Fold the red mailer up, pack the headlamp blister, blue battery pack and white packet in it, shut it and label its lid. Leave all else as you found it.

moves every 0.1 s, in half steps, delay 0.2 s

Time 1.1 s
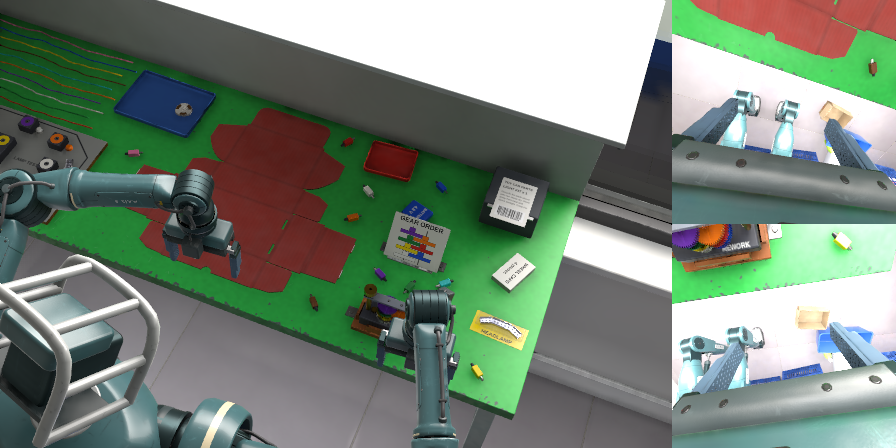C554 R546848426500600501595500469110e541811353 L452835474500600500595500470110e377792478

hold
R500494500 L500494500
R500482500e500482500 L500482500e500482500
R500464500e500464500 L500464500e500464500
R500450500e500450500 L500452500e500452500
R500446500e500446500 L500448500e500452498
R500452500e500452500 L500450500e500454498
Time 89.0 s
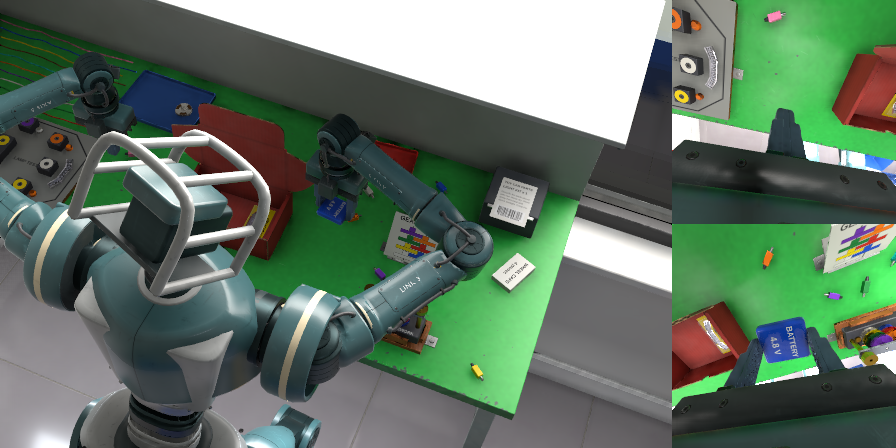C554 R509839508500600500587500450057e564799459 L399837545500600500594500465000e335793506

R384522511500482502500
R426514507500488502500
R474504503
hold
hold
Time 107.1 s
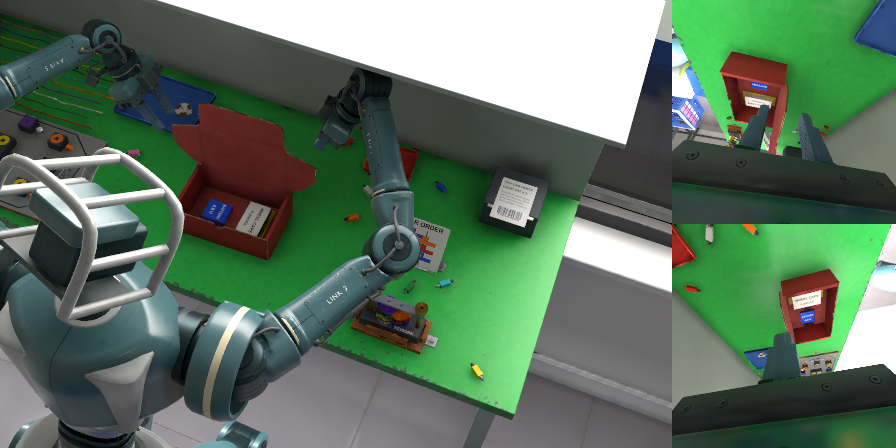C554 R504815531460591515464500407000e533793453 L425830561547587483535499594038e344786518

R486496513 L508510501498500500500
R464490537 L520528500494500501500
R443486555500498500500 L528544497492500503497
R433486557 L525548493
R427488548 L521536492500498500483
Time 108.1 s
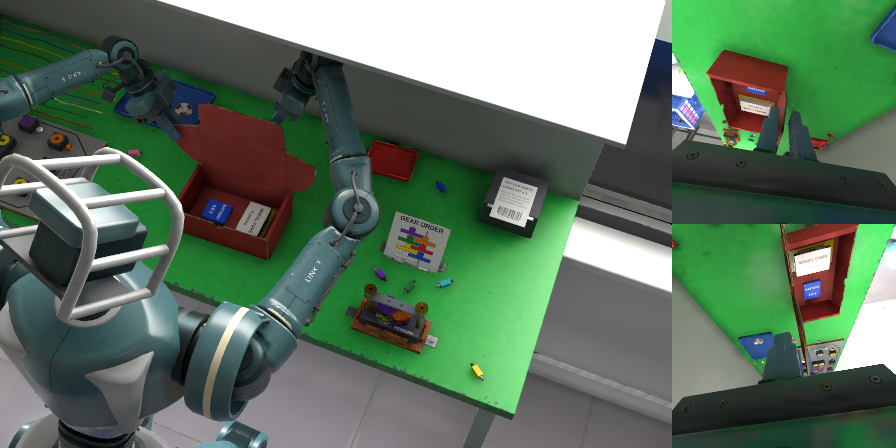C554 R481812546460591514465500406000e515789469 L431840559546587481535502594009e349790521

R431500510
R456498479
R476502458
R486510454
R486522458
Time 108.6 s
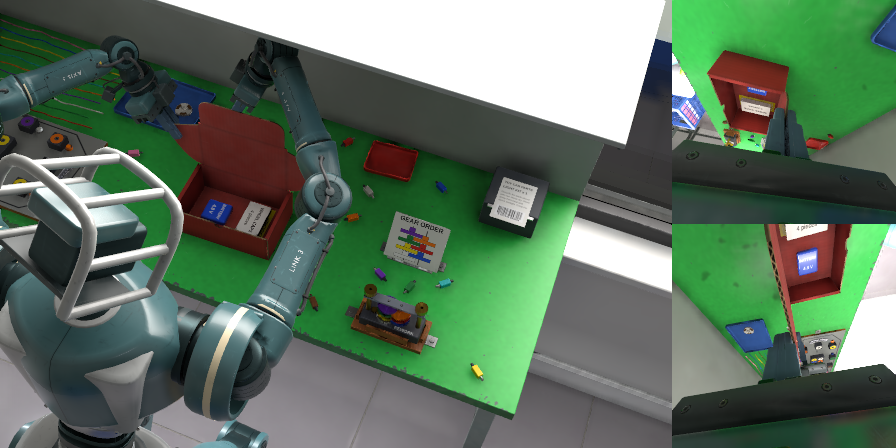C554 R462812549461591515465500406000e506788474 L431840559546587481535502594002e349790521

R487536464
R490548467
R490556469e528526485
R490560467e526526485 L498500502
R492560465e527526483 Le502496500
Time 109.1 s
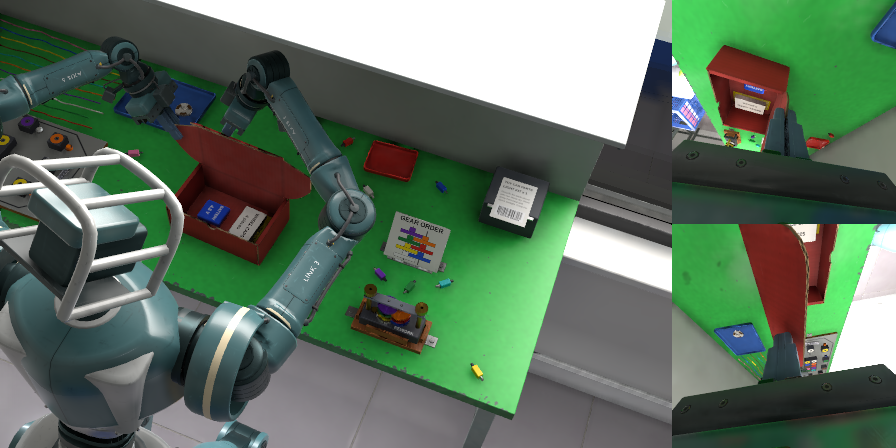C554 R458816539460590516465501406000e516793469 L431840559546587482535501593002e349790521

R495554472
R502546498
R507544517
R508536523
R507528519
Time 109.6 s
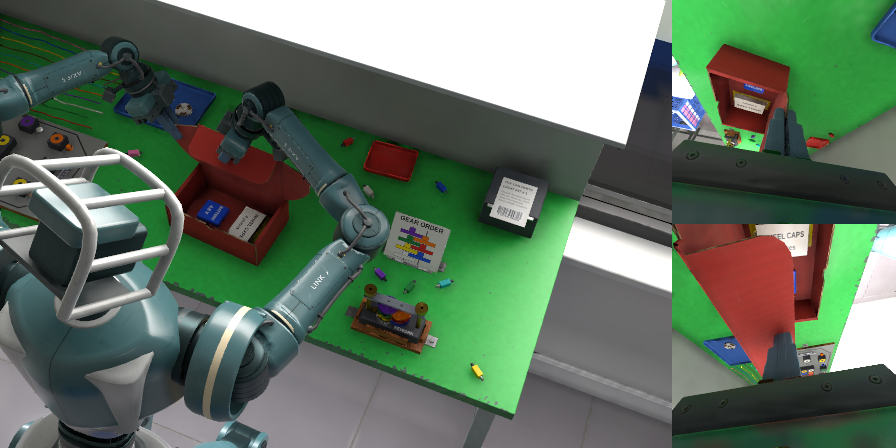C554 R457829533460590516465501406000e521798466 L431840559546587482536501593002e349789520

R504522513
R498508498
R486488476
R494458477
R520430498
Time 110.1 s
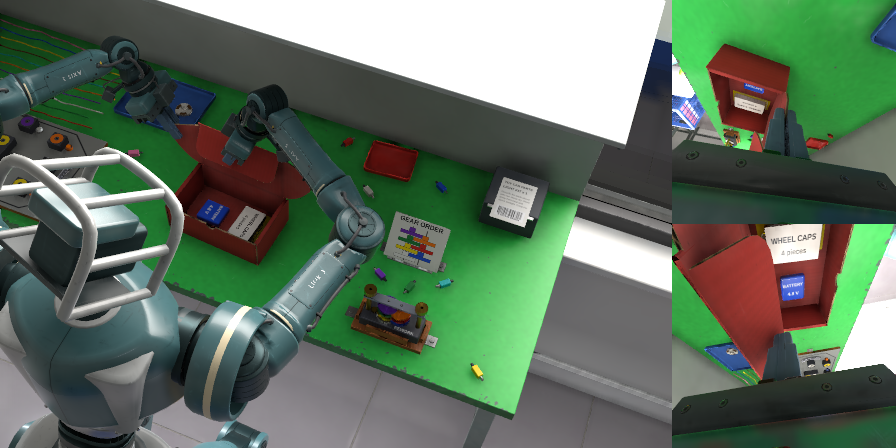C554 R457834536460590515465500406000e520801467 L431840559546587481535502594002e349789520

R559424512500500498510
R591436500499500496500
R611450486497500494517
R619458483497500494500
R618478487497500492513
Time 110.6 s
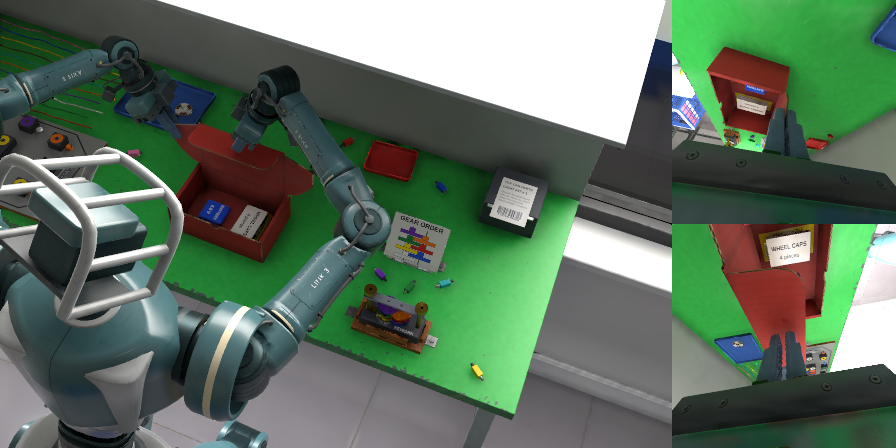C554 R467819534461591515465500406010e523794464 L431840559546587481535502594002e349789521

R621506493494500491500
R607544495494500491510
R583576497495500495500
R549572499497500496500
R523540502
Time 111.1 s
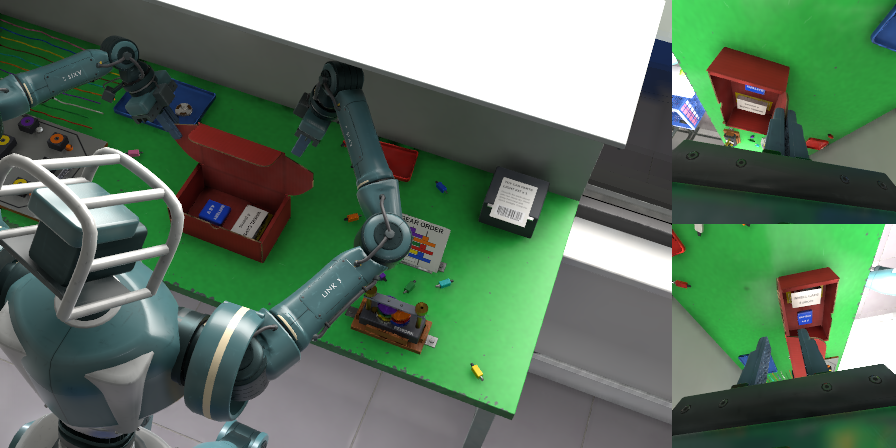C554 R497817531467594511465499406038e530792456 L431840559546587481535502594002e349789521

hold
hold
hold
R486520488502506500500
R474540478504510497497
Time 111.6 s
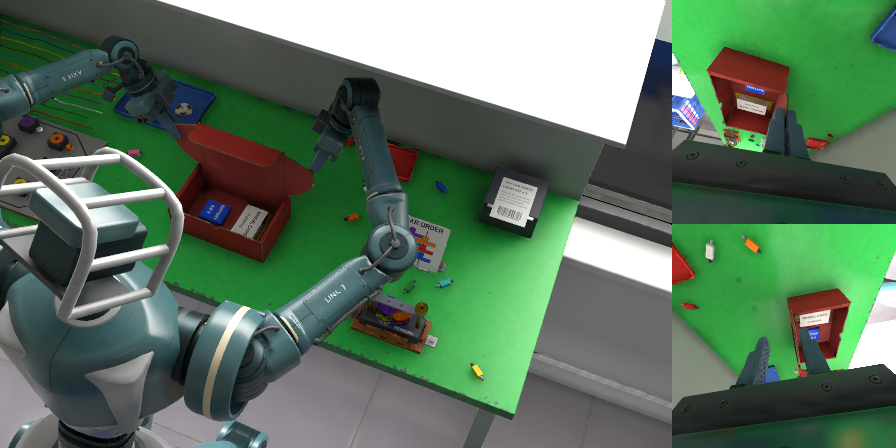C554 R504827531469594510465498406038e532796455 L431840559546587481535502594002e349789521

R474552482504508497500
R481548497502504500481
R489534504
R494516503
hold
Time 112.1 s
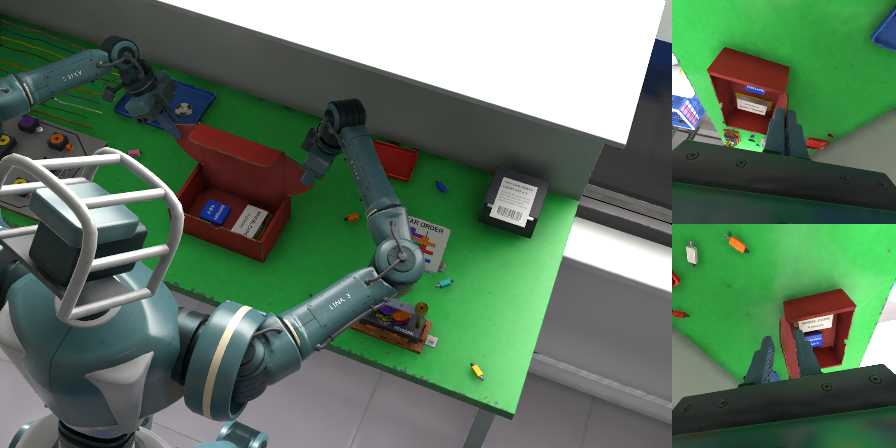C554 R499837529471595514460501409022e536801451 L431840559546587481535502594002e349789521

hold
R500500500500500500482
hold
hold
hold
